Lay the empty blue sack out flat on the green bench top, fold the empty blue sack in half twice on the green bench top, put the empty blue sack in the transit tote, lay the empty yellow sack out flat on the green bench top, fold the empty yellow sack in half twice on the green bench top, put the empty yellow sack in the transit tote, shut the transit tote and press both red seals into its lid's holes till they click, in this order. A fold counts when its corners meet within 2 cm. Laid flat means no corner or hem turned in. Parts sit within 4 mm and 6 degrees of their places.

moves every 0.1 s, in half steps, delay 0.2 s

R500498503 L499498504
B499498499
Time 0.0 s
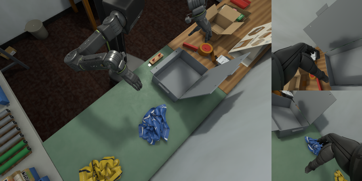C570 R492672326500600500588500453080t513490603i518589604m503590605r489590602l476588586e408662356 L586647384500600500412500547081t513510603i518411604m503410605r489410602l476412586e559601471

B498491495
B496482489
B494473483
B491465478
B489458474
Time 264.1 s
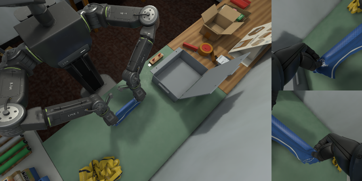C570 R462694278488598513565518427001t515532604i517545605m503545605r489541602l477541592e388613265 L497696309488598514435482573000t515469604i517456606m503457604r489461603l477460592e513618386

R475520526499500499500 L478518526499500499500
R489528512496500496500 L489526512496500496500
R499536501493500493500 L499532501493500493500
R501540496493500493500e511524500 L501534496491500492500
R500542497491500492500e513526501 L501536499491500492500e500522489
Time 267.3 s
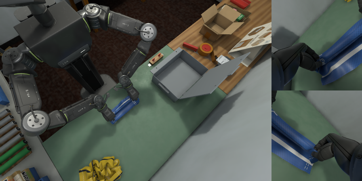C570 R455725286500600500567500425001t515532604i517545605m503545605r489541602l477541592e390638265 L490725317500600499433500575000t515469604i517456606m503457604r489461603l477460592e513639385

hold
R503474497503500503500 L503474497504500501500
R507448493506500506500 L507448493507500504500
R512428487507500507500 L511426488510500507500e504440499
R515426481509500508500 L515424481510500510500
R528444468513500510500e501450499 L528442468512500511500e501456496
R539468454514500511500e501468499 L542466454513500512500e494464475
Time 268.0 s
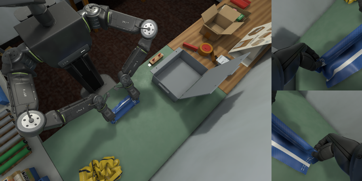C570 R457718285497600503567504426001t515532604i517545605m503545605r489541602l477541592e390634264 L492718316498600503433496574000t515469604i517456606m503457604r489461603l477460592e513635386

R551494444514500511500 L550494445513500512500e488480461
R554512441513500512500e531504514 L554512441512500511500
R551530444510500510500e536518518 L551528444509500508500
R547540448e537530519 L547540448506500506500
R542552454503500503500e536544521 L542552454
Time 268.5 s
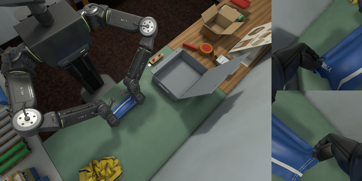C570 R464714277490599511566515426001t515532604i517545605m503545605r489541602l477541592e391629265 L498714308490599511434485574000t515469604i517456606m503457604r489461603l477460592e512628381

R537560458501500501500e536550523 L537558458503500503500
R536564460501500501500 L536562460
R533562463501500501500 L535560464501500501500
R524546473 L525546474
hold
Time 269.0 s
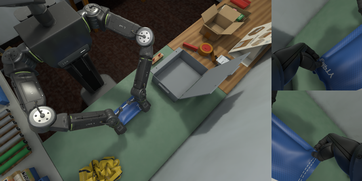C570 R473725266486598515565521427001t515532604i517545605m503545605r489541602l477541592e398636269 L508725297486598515435479573000t515469604i517456606m503457604r489461603l477460592e508634372

hold
hold
hold
hold
hold
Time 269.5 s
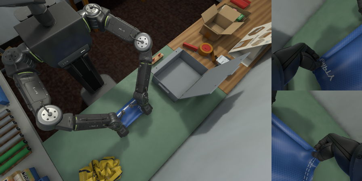C570 R476729263486598516565521427001t515532604i517545605m503545605r489541602l477541592e402641271 L510729295486598515435479573000t515469604i517456606m503457604r489461603l477460592e506639368

L500498500
R499498499t499502499i500500499m500503500r500506501l498506501 Lt498498499i500500499m500496500r499494501l498495501
R499496499t498490501i501512501m500512501r499515501l497516501 L500496500t498509501i501487501m500486502r499484501l498482502
Rt498482501i500517500m500515500r500523500l499522500 L500496500t498517501i501481500m501482501r500476500l499475500
R499490499499500499500t498482501m500517500r500517500 L501490499t498518501i500484500m501486500r501480499l501479499
R500478500497500497500i500512499r501508499l501511499 L500478500497500497500t499511500i500488499m500489499
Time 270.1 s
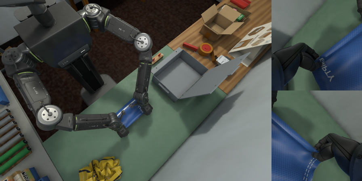C570 R476729263486598515565521427011t514528604i518550606m503552605r489550603l475551593e402641271 L511729294486598515435480573011t514473604i518450606m503449605r488452604l474450594e506639368

R496444504491500492500t500495500r501505499l502506499 L496444504491500492500m500494500r501494499l502494499
R488416513486500486500e473438476 L486416514486500486500i500497500
R461422537484500485500i500501500 L467422540484500485500
R436450563486500486500r500502500l500501500 L442450569486500486500e528468563
R415486582488500489500 L425486589488500489500e524492562
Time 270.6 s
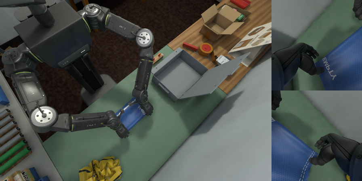C570 R475721263491599510566514426040t513513605i518566605m503566605r490565602l477567592e399636269 L510721295491599510434486574040t512487604i518434605m503435605r490434602l477432592e508635371

R407508591490500490500 L416508599490500490500e519508558
R404520594491500492500 L413520602491500492500e515524553
R407524591493500493500 L417524598493500493500e511532546
R432518568 L438518573493500496500e506528534
hold
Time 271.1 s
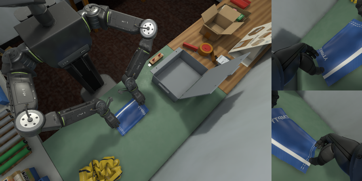C570 R460719279499600502567502426040t513513605i518565605m503566605r490566602l477568592e390632264 L497719312499600502433498575040t512487604i518435605m504435605r490434602l477432592e513632383

R483504517
R494502506500500500500
hold
hold
hold
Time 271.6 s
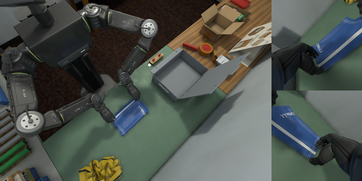C570 R453721286500600500567500425040t513513605i518565605m503566605r490566602l477568592e388635264 L491721319500600500433501575040t512487604i518435605m504435605r490434602l477432592e514636388

R515532495497500497500t500502500i500499500r500498500l500498500 L507530493497500497500t500496500i500502500m500501500r500502500l500502500e496536501
R531562488493500496500t500507499i500497500m500498500 L517560488494500494500t501492499i500504499m500502499e492560500
R532576487491500494500t500502500i500499500m500499500 L518576487494500494500t500497500i500501500m500501500
R522566491t500506499i500497500m500498500e516560518 L513568493t500501500m500501500
R508556497t500498500i500500501e499560513 L504556499i500499500
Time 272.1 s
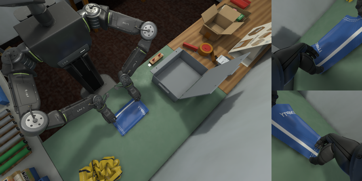C570 R456726285501600498567498425036t513516604i518564605m503565605r490565602l477566592e390638265 L492726318502600498433502575033t513482604i518437605m504436605r490435602l477434592e513639388

R500546500e493552510 L499546501
R497534500i500501500 L497532500
L499520501
Li500499501
hold
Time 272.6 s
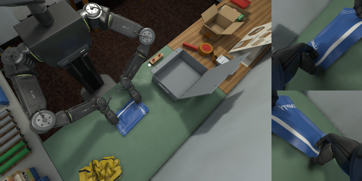C570 R458735284503600495567494426036t513515604i518564605m503564605r490564602l477566592e391648267 L493735317503600496434505575035t512485604i518437605m503437604r490436602l477434592e511648386

hold
Lm500499502
Rm501500501
Rt500505500i500496500m500496501r500494500l500494500 L501512501t500495500i500505500m500504501r500506500l500505500
R499510499t500511501i500490501m500490501r500489500l500488500 L503510500501500501500t500489500i500511500m500510501r500511500l500511500
R500508497t500511501i500489501m500489501r500489500 L503508500t500495500i500504500m500504501r500506500l500506500
R500510497501500501500t500505499i500498500m500499500r500497500l500497500 L503508500t501488498i500507499m500502500r500504500l500505500
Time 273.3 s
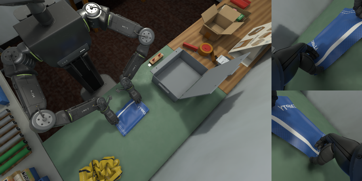C570 R458735283504600495566493426032t513517604i518562605m503562605r490562602l477563592e391649267 L494735317504600495434506575032t512483604i518439605m503439605r490439602l477437592e511648386

R499510499t502520493i500489496m500494498r500495500l500496500 L500510500500500500500t503477492i499513496m500506498r500504500l500504500
R499512499500500500500t503531487i499482494m500490497r500495500l500495500 L501508499t504470487i499518494m500508497
R500510497500500500500t504532486i499480494m501489497 L501508499499500499500t503477489m500507498r500504500l500504500
R501508499499500499500t502519490 L504506499t502484492i500514496m500505499r500503500l500503500
R500508497t502515492i500488496m500496499r500499500 Li500513496m500505499l500503500
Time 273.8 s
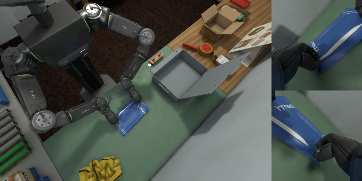C570 R459735282505600495567493426000t514539600i517550603m503551603r490550602l476552592e391649267 L494735316505600495434507575001t515462600i517449603m503448603r490448602l477446592e511648386

R501508496t502512494i500489496r500499500l500499500 L504506499t501485492i500514495m500505499r500502500
Rt501509496i500491497m500497500 Lt500486493i500513495m500505499r500503500l500503500
Rt501506498i500492498m500498500r500498500l500498500 Lt500489495i500511496
Rt500502500i500494499m500500501 Lt499492497i500510497m501503500
Rt500499501i500496500 Lt499494498i499509498r500501500l500501500
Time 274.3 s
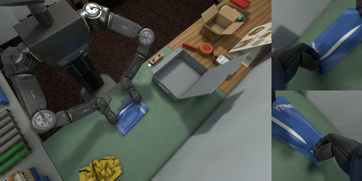C570 R460735282506600494567492426000t514539600i517550604m503548603r490548602l476549592e391649268 L495735315505600494434508575000t516462600i518450604m503450603r490452602l477450592e511649386

Rt499497502i500497500m500501501 Lt499496499i499507498m500501500r500501500
Rt499496502i500499500r500499500l500499500 Lt498498500i499506499l500501500
Rt499496502m500502501 Lt498500501i500504499r500501500
Rm500502501 Lt498501501
R501506499t500503499i500497500m500501501 L503504500t498500500i500504499r500501500l500501500
R501502496t501505498 L504500499t498499500m500500501
R501500496t501506498m500500501 L504498499
R500498497i500497499r500499500l500499500 L503496500
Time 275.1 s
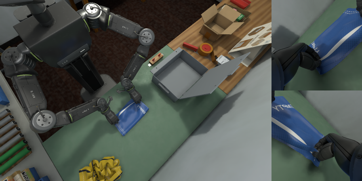C570 R460735282506600494566492426001t513534603i517548604m504547604r490546602l476547592e391649268 L495735315505600494434508575000t515464602i517451604m503451603r490454602l477452592e511649386

Lt499497499i500504499r500501500
Lm500501500l500501500
Rr500499500
hold
Lt499496499r500501500
Li500504499
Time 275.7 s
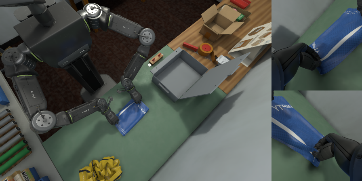C570 R460735281505600494566492426000t513534603i518547604m504547604r490544602l476546592e391649267 L496735315505600494434507575000t514465602i517452605m503452604r490455602l477454592e511648386

hold
R499500501503500503500t500504498i500498499m500501500r500501500l500501500 L499500501501500501500t499498499i500503499m501500500r500499500l500499500
R499502501509500508500t500496501i500505501m500507501r499508501l499507501 L499502501509500506500t499506501i500496500m500494501r499492500l499493501
R499502501514500514500t500485502i500513501m500512501r500515501l499513501 L499502501514500511500t498516502i500488501m500488501r500485500l499487501
R497500503517500517500t500481502i500515501m500515501r500518500l500515500 L497500503519500515500t498519502i500484501m500486501r500483500l500484500
R497500503516500515500i500515501m500514501 L497498503516500515500t499516501i500485500m500487500
R496500504i500512500m500512501l501508499 L496500504t500508500i500488499m500490500r500493500l501493499
R496502504i500510500m500509501 L494502503i500491500m500492500l501496499
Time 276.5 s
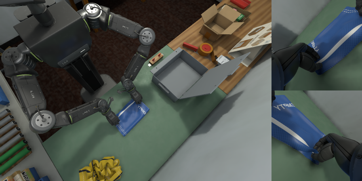C570 R460735282500600500567500425019t513523605i518555605m504556604r489557603l475558593e391647267 L495735315500600500434500575021t513477604i518444605m503443605r489443603l476442593e511646385

R493504504500500500500l501503500 L493502504500500500500
R493504504e500500500 L494502506m500497501
R492504506e500500500 L494502506
R494504506499500499500i499502501m499501501e500500500 L494502506499500499500i500499500m500500501
R493504507i499500501e501502501 L494502506i500501500m500501501
